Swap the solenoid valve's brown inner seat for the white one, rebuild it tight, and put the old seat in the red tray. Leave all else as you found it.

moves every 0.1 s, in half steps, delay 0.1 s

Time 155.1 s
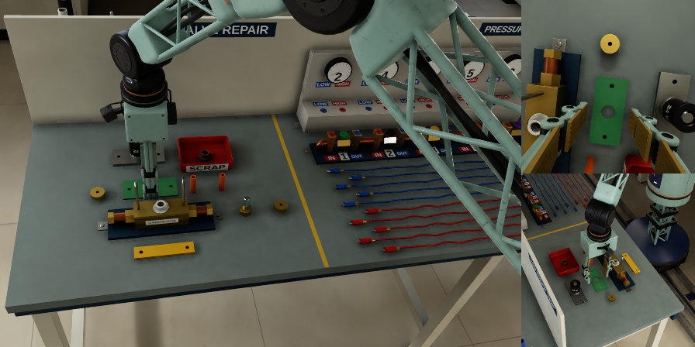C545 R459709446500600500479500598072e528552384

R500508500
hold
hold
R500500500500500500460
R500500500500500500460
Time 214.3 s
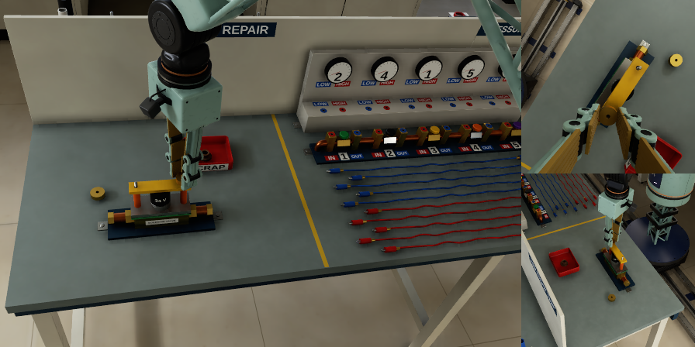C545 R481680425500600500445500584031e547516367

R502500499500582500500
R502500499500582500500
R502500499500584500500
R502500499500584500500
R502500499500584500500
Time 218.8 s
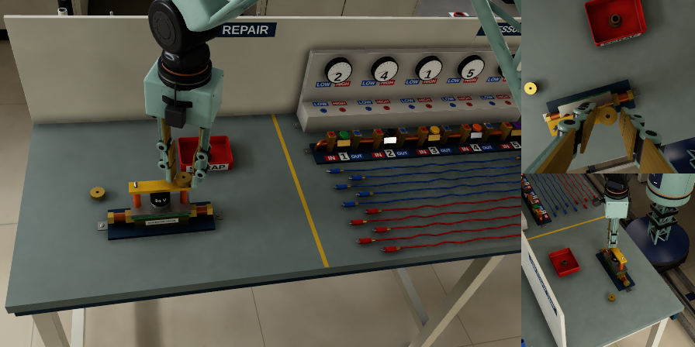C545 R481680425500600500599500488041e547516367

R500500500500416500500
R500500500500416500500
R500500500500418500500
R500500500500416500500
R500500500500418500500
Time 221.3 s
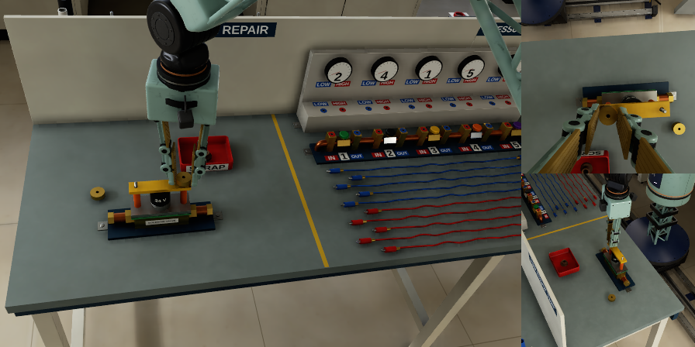C545 R481680425500600500400500506031e546516367

R500500500501584502500
R500500500501584502500
R500500500500584500500
R500500500498584501500
R500500500500584500500
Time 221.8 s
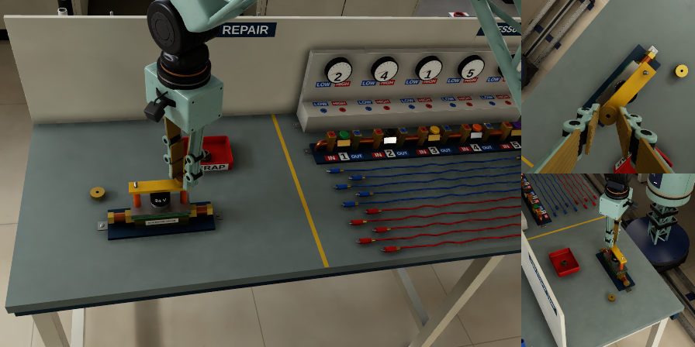C545 R481680425500600500433500574031e546516367

R500500500500584500500
R500500500500584500500
R500500500500584500500
R500500500500582500500
R500500500500582500500
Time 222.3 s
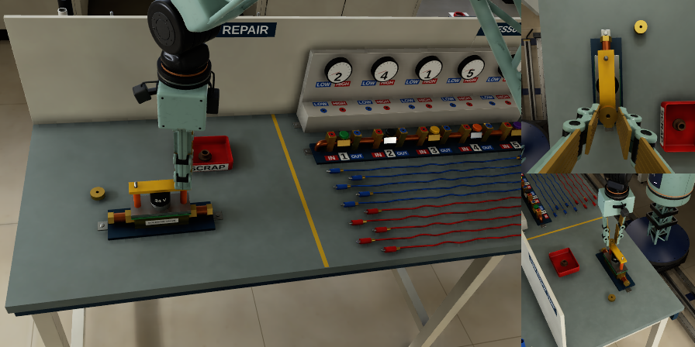C545 R481680425500600500503500600031e547516367

R500500500500584500500
R500500500500584500500
R500500500500584500500
R500500500500584500500
R500500500500582500500
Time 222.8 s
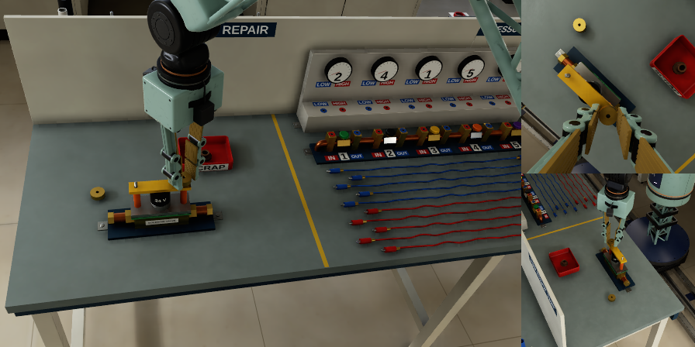C545 R481680425500600500572500570031e546516367

R500500500500582500500
R500500500500584500500
R500500500500584500500
R500500500500584500500
R500500500500584500500
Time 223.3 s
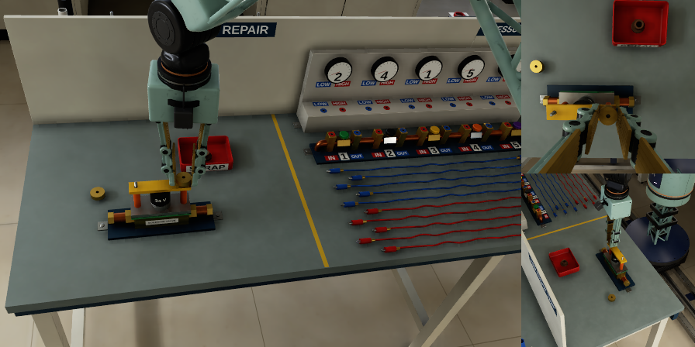C545 R481680425500600500600500501031e547516367

R500500500500584500500
R500500500500582500500
R500500500500582500500
R500500500500584500500
R500500500500584500500
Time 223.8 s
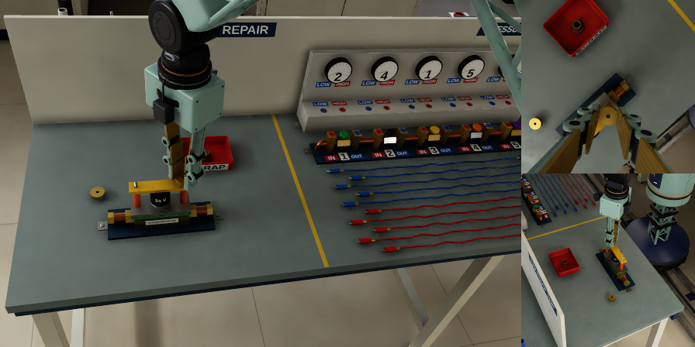C545 R481680425500600500573500432031e547516367

R500500500500584500500
R500500500500584500500
R500500500500584500500
R500500500500584500500
R500500500500582500500
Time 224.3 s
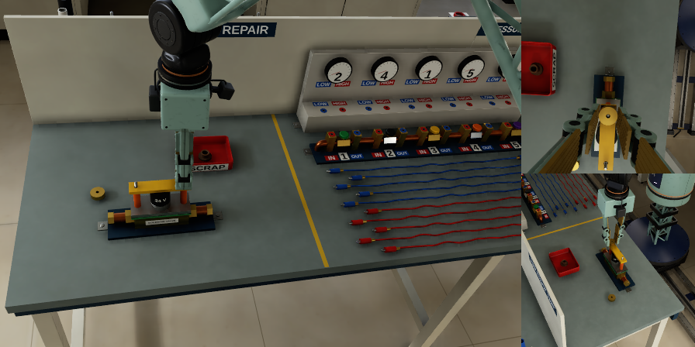C545 R481680425500600500505500400031e547516367

R500500500500582500500
R500500500500578500500
R500500500500550500500
hold
R500500500500502500500
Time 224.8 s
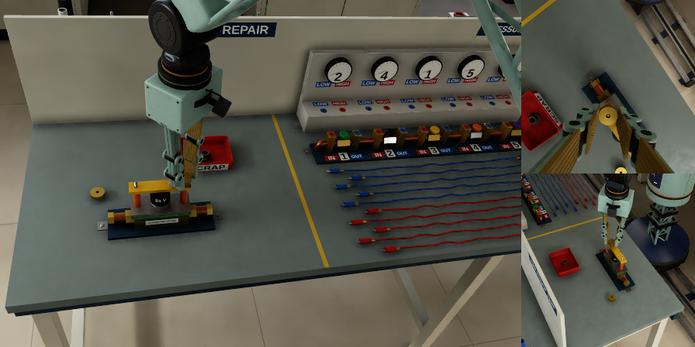C545 R481680425500600500448500415031e547516367

hold
R500500500500496500510
R500500500500466500500
R500500500500434500500
R500500500500418500500
R500500500500416500500
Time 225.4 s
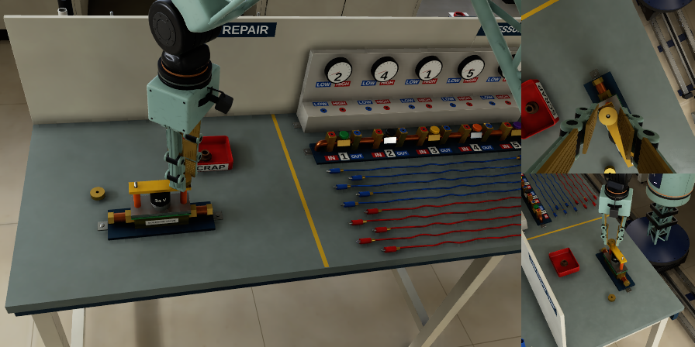C545 R481680425500600500469500405041e547516367

R500500500500416500500
R500500500500416500500
R500500500500416500500
R500500500500418500500
R500500500500418500500
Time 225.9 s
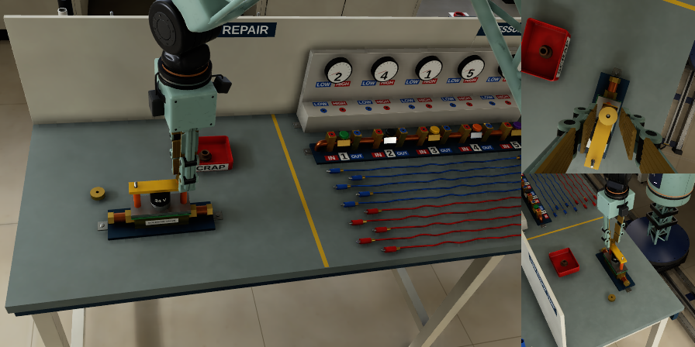C545 R481680425500600500544500410041e547516367

R500500500500416500500
R502500499500416500500
R502500499500416500500
R500500500500418500500
R498500501500416500500
